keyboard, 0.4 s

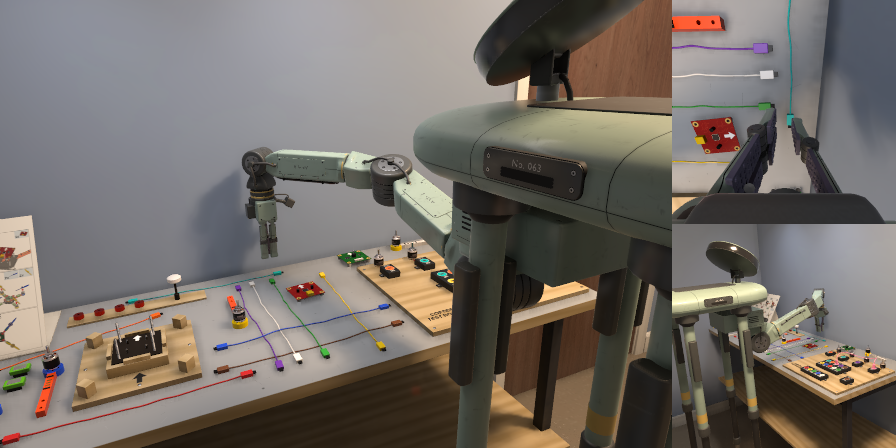R -209 455 1179, 0 100 0, -36 0 93, 19. Base. Camera 539, -1 31 95, 100 5 0

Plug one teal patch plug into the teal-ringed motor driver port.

> a5 f22 w7
